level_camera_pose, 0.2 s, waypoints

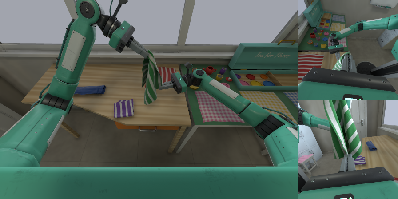R 61 457 439, -97 9 -23, -23 0 97, 2. L -15 248 412, 80 58 -17, -20 0 -98, 2. Base. Head 0 52. Camera 1395, 0 79 61, 100 0 0
R515614360403509477477500597002 L496562353580558483480500402002 B500500500 E500500

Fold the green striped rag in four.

R516614360403512478477500597005 L496563353580558484480500402002 E499500
